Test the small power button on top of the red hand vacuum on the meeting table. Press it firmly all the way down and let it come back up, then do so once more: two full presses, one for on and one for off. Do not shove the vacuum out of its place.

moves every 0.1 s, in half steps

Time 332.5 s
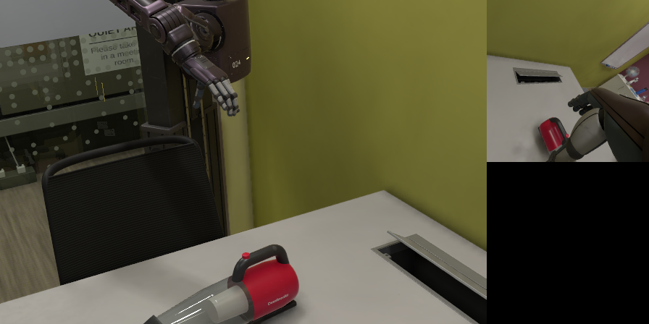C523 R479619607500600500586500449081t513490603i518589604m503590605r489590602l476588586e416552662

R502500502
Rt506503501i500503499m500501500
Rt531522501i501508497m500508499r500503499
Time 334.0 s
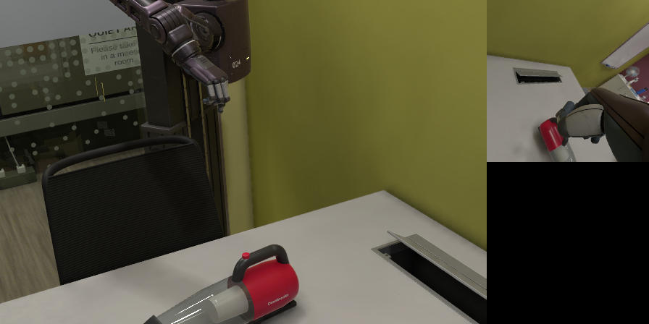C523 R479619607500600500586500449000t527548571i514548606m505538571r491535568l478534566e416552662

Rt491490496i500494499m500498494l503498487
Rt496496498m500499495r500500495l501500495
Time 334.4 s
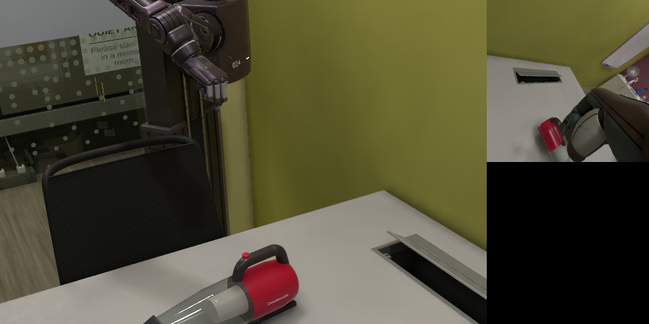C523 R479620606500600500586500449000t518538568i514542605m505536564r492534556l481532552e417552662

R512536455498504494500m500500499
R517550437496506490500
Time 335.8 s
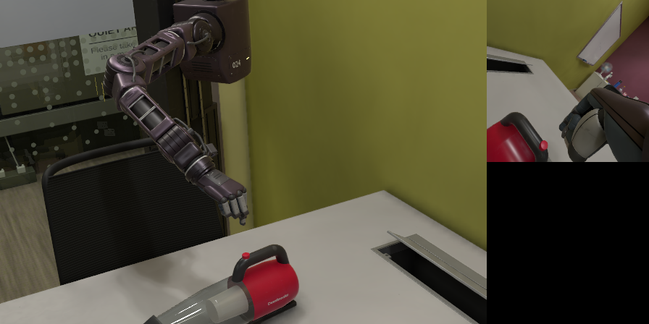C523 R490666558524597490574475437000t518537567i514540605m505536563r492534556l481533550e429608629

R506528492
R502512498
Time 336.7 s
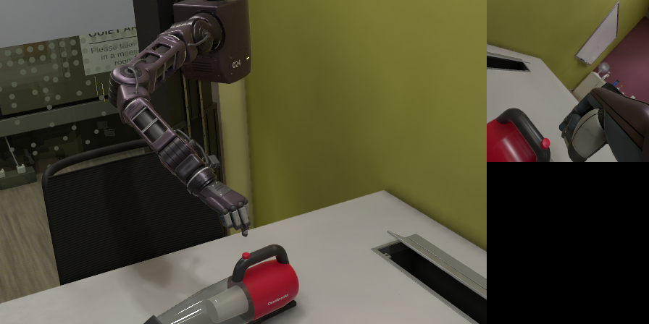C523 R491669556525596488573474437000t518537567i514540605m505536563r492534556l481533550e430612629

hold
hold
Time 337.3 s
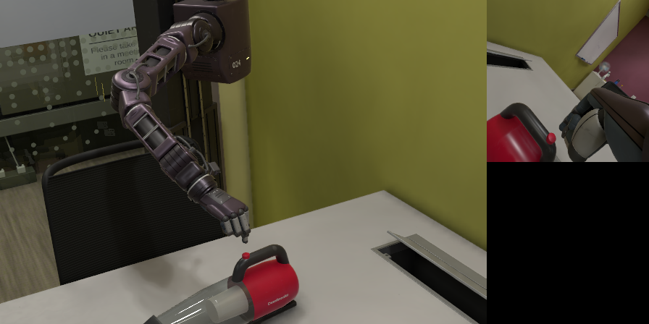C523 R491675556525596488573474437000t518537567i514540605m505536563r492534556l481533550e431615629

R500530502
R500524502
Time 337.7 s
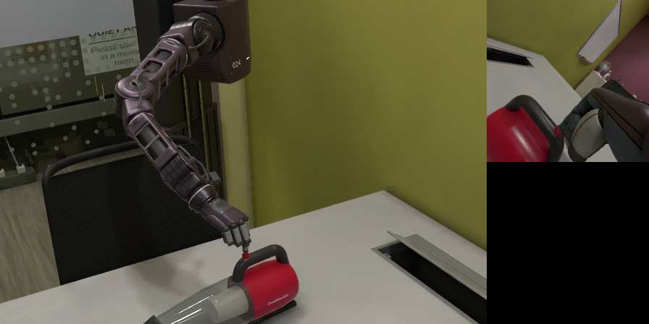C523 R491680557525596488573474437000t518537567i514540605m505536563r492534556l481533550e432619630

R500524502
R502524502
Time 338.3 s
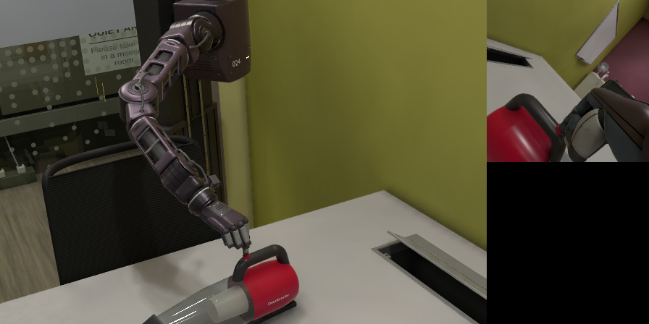C523 R491681557527595487572471437000t518537567i515540605m505536563r492534556l481533550e434623630

hold
R500526500
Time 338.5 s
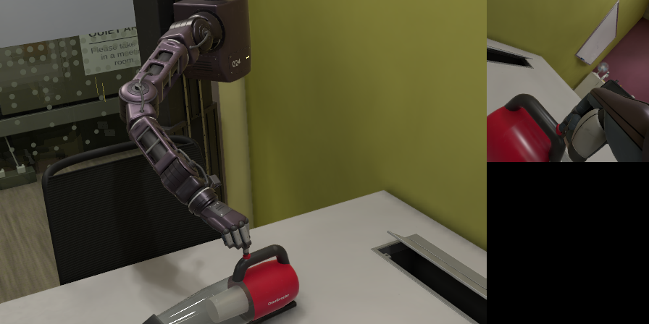C523 R491681557527596487572471437000t518537567i515540605m505536563r492534556l481533550e434623630

R500514500
R500500500
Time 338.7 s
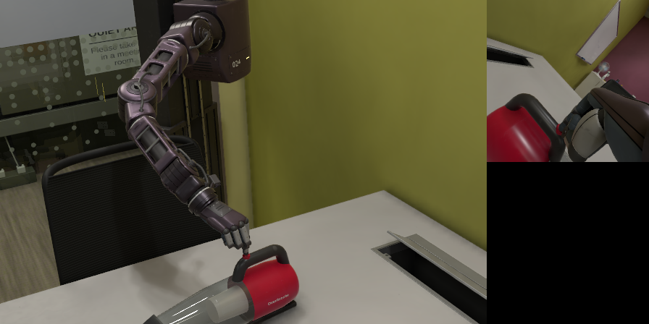C523 R491681556526596488572473437000t518537567i515540605m505536563r492534556l481533550e434622630

R500488502
R502480504
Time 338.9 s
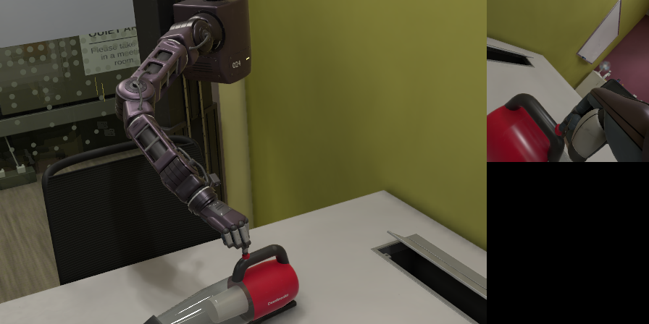C523 R490680556525596488573474436000t518537567i515540605m505536563r492534556l481533550e433620630

R502478504
R502490504
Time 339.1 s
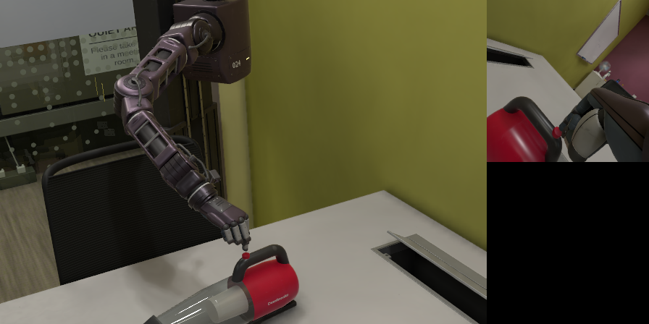C523 R491678556525596488573474437000t518537567i514540605m505536563r492534556l481533550e432618629

R500504504
R500516502
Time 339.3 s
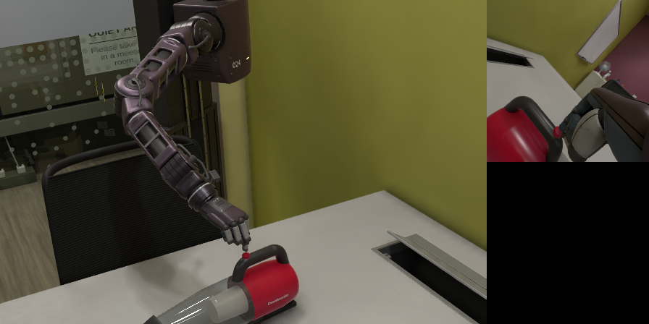C523 R491679557525596488573474437000t518537567i514540605m505536563r492534556l481533550e432619629

R500522502
R502524502
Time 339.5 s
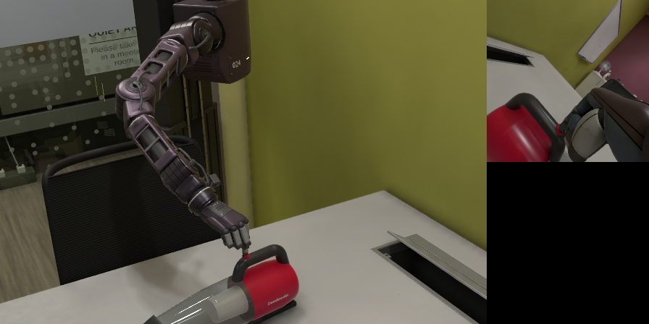C523 R491681556525596488572473437000t518537567i515540604m505536563r492534556l481533550e433620630

R502524504
R502532504
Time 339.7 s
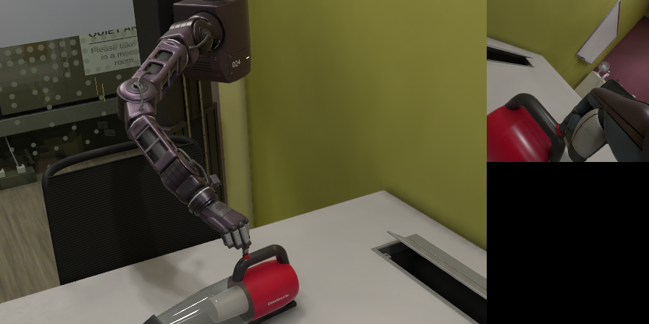C523 R491681557526596487572472437000t518537567i515540605m505536563r492534556l481533550e434622630

R500538502
hold
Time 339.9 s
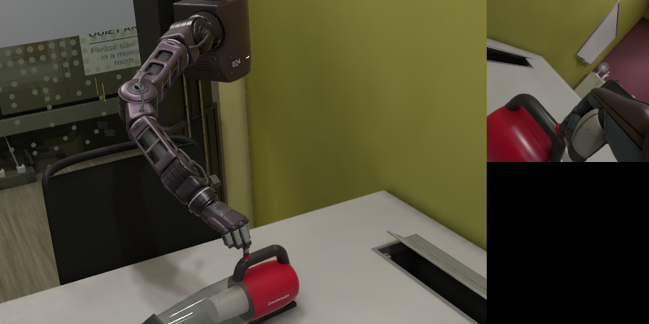C523 R491681557526596487572471437000t518537567i515540605m505536563r492534556l481533550e434623630

R500538500
hold
hold
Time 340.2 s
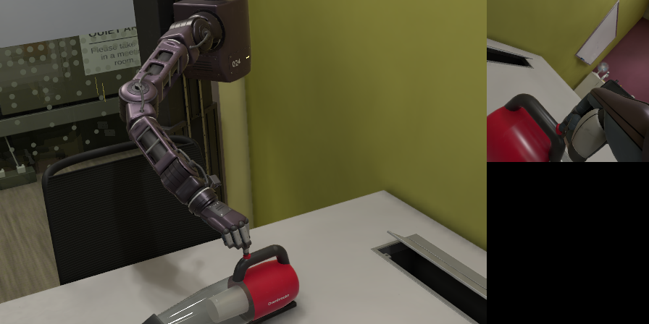C523 R491681557527595487572471437000t518537567i515540605m505536563r492534556l481533550e434623630

hold
R500522500
R500502500
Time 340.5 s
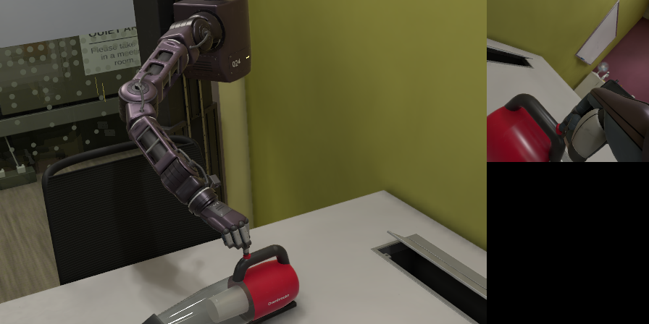C523 R491681557526596487572472437000t518537567i515541605m505536563r492534556l481533550e434623630

R500478500
R500450504
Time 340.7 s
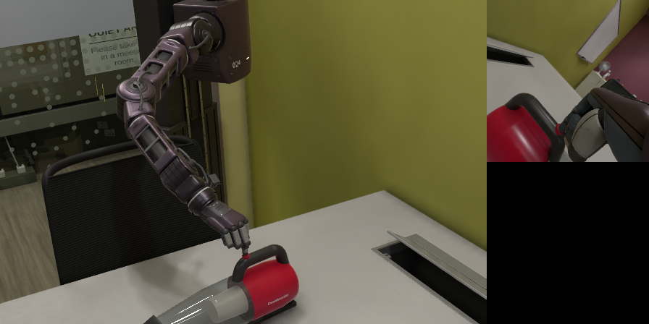C523 R490680556525596488573473437000t518537567i515540605m505536563r492534556l481533550e433620630

R493416512
R485400521
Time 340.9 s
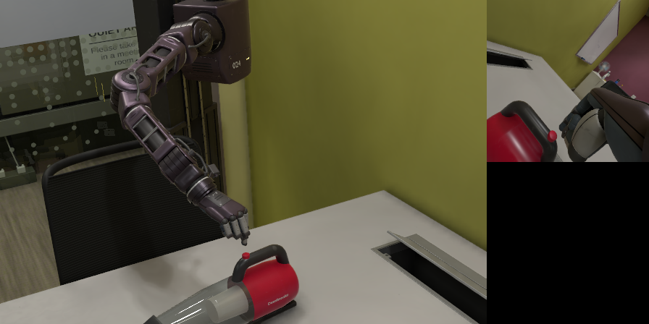C523 R490672557525596488573474436000t518537567i514540605m505536563r492534556l481533550e430612629

R481406523
R481428523
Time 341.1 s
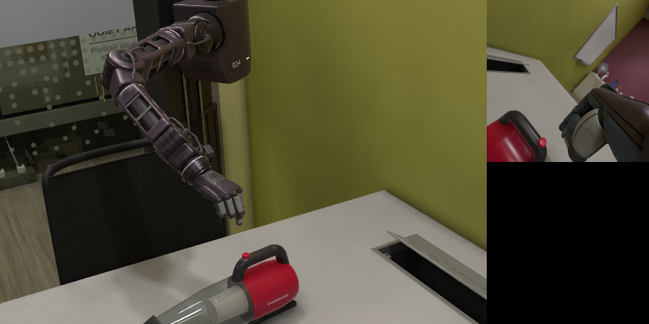C523 R488662559525596488573473437000t518537567i514540605m505536563r492534556l481533550e428600630

R485458515
hold
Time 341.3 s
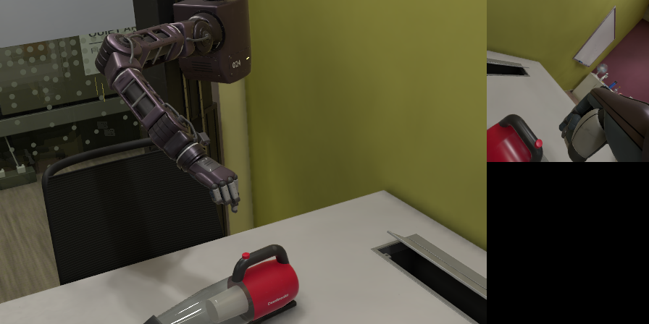C523 R486657561524596488573473436000t518537567i514540605m505536563r492534556l481533550e426594631

R500498502
hold
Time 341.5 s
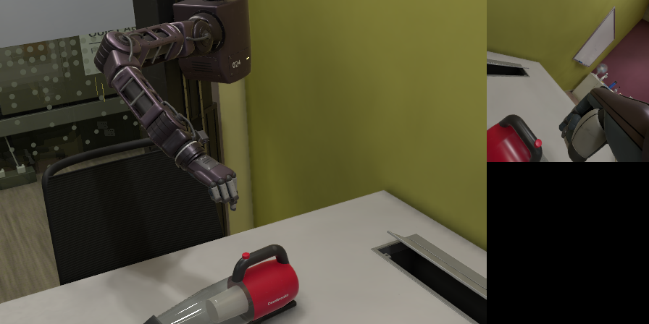C523 R486657561525596488573473437000t518537567i514540605m505536563r492534556l481533550e426593631

hold
hold
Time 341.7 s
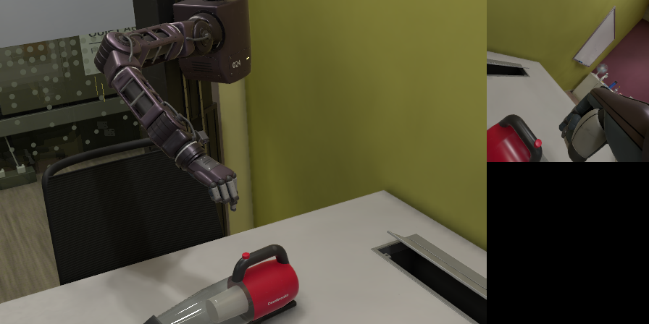C523 R486657561525596488573474437000t518537567i514540605m505536563r492534556l481533550e426593631

hold
hold
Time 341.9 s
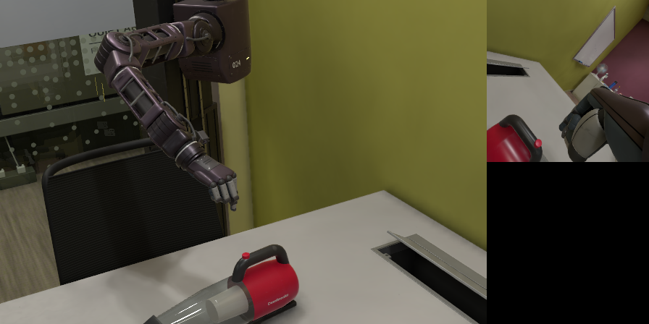C523 R486657561525596488573474437000t518537567i514540605m505536563r492534556l481533550e426593631

hold
hold
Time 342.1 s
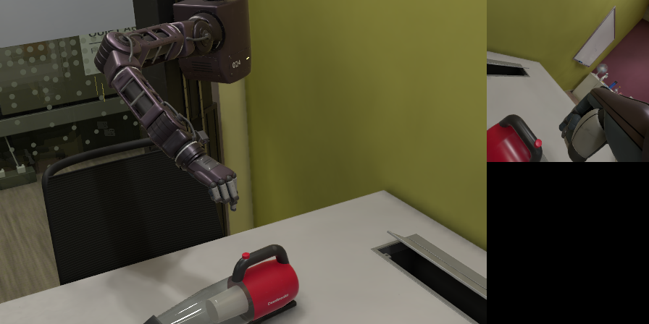C523 R486657561525596488573474437000t518537567i514540605m505536563r492534556l481533550e426594631

hold
hold
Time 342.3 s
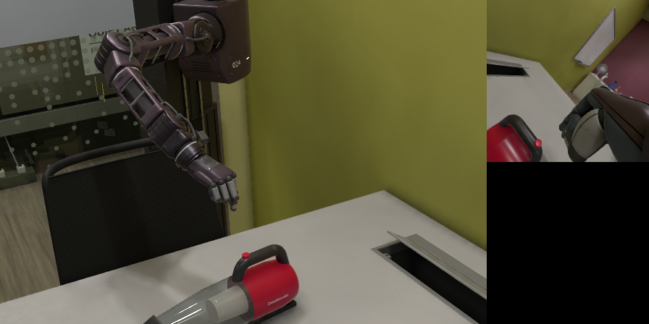C523 R486657561525596488573474437000t518537567i514540605m505536563r492534556l481533550e426594631

done
